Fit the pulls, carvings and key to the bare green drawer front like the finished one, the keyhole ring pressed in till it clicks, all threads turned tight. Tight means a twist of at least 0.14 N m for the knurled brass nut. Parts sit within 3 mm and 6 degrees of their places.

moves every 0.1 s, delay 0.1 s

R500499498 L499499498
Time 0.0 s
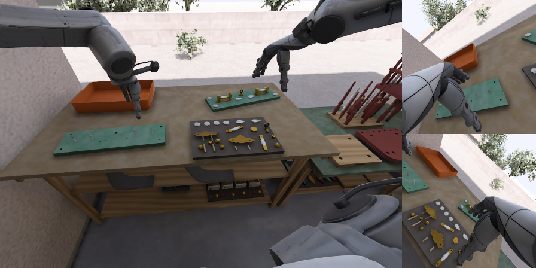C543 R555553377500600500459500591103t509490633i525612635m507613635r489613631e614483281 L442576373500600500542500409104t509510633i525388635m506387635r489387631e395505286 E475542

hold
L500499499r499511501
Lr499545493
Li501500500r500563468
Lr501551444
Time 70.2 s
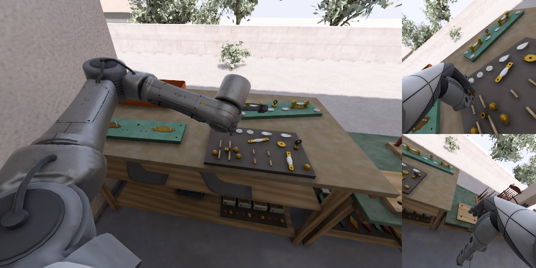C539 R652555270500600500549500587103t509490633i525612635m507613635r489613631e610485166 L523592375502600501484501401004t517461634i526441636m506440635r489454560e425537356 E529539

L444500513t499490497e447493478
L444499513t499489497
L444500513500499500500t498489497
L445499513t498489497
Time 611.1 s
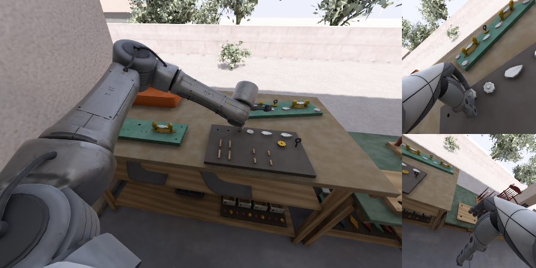C539 R652554270500600500549500587103t509490633i525612635m507613635r489613631e609484166 L543605398500600500483500402012t516469622i518431623m507452570r489454562e453528359 E529539

L499496500t500493498m500500499r500499498
hold
hold
L499493499
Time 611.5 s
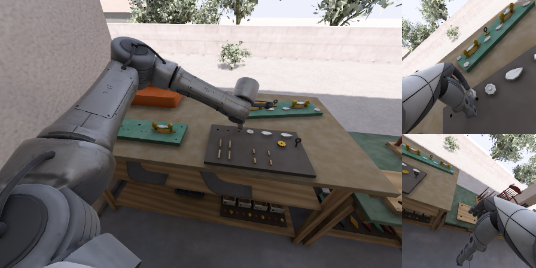C539 R652554270500600500549500587103t509490633i525612635m507613635r489613631e609484166 L543604398500600500483500402012t516469622i518431623m507452568r489453560e453527359 E529539

L497486500
L489477501e492486497
L478472502e480482495
L465475503500501499500t500492498e465486494
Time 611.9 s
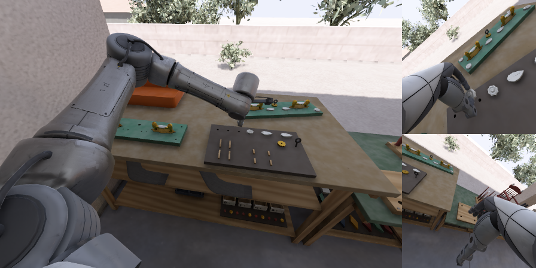C539 R652554270500600500549500587103t509490633i525612635m507613635r489613631e609484166 L540597398500600500483500402012t516469622i518431623m507452568r489453560e448522357 E529539

L453484505500501498500e455493493
L446492506499501498500e449496490
L445497506499502498500e450499488
L446499506e452501486
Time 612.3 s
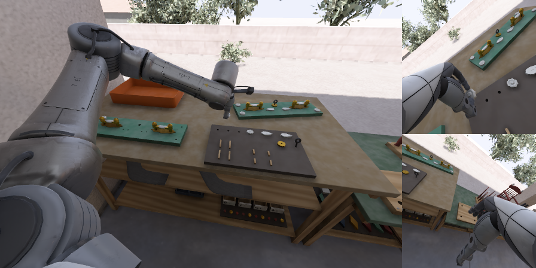C539 R652554270500600500549500587103t509490633i525612635m507613635r489613631e609484166 L521591401503600500481500402012t516469623i518431623m507452568r489453560e426519353 E529539

L446500506499501499500e455502484
L446500506499501499500e455502481
L446500506499501498500e458501479
L446504506499501498500
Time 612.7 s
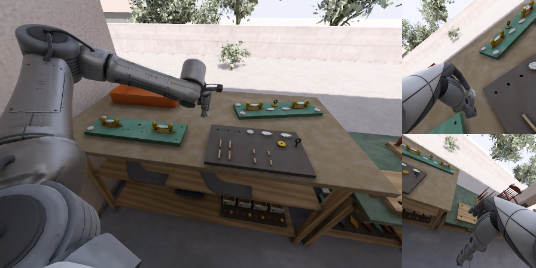C539 R652554270500600500549500587103t509490633i525612635m507613635r489613631e609484166 L498591404505600499479500402012t516469623i518431623m507452568r489453560e406520344 E529539

L449509506499501498500
L457518505499501499500
L466526503499501499500
L480527501
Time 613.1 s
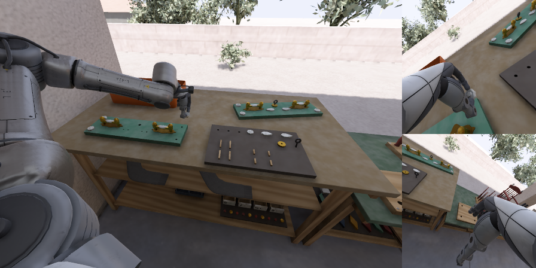C539 R652554270500600500549500587103t509490633i525612635m507613635r489613631e610485166 L479597406507600497477499403012t516469623i518431623m507452568r489453560e394523337 E529539

L492522500t500492497i500505499
L499515500501500500500
L500509499
L500504499
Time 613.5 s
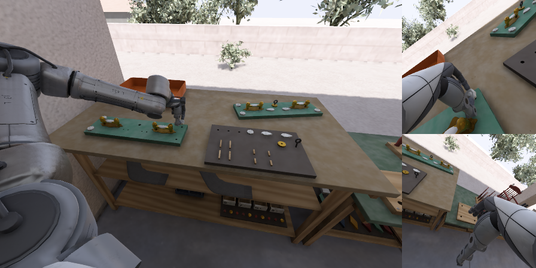C539 R652554270500600500549500587103t509490633i525612635m507613635r489613631e610484166 L475606407508600498477499403012t516469622i518431623m507452568r489453560e393526337 E529539

L499501499
hold
hold
L500499499
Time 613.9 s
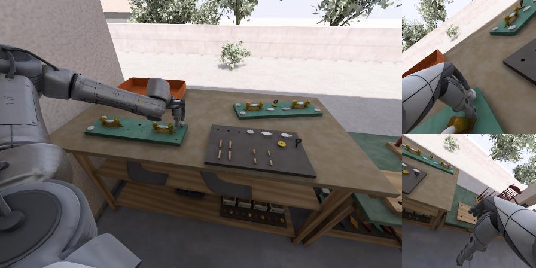C539 R652554270500600500549500587103t509490633i525612635m507613635r489613631e610484166 L475607407508600498477500403012t516469622i518431624m507452568r489453560e393527337 E529539

Lt500493497
Lt500493497
Lt500493498
L501499499t500493498i501506498
Lt500493498
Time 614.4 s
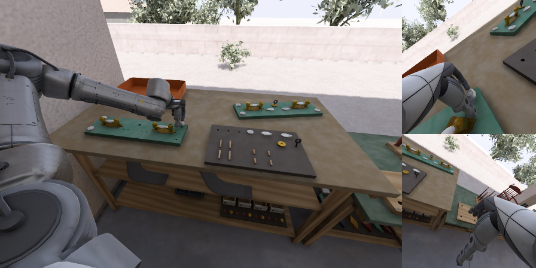C539 R652554270500600500549500587103t509490633i525612635m507613635r489613631e610484166 L475607407508600498477500403012t517469622i518430624m507452568r489453560e393527337 E529539

Lt500493498
Lt500493498
Lt500493498
Lt500493498
Lt500493498
Lt500493497
Lt500493497
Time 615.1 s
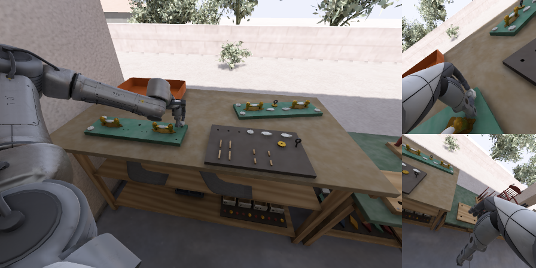C539 R652554270500600500549500587103t509490633i525612635m507613635r489613631e610484166 L475607407508600498477500403012t516469622i518431624m507452568r489453560e393527337 E529539

Lt500493498
Lt500493498
L500499499499500500500t500493498
L500501499498500501500t500493498
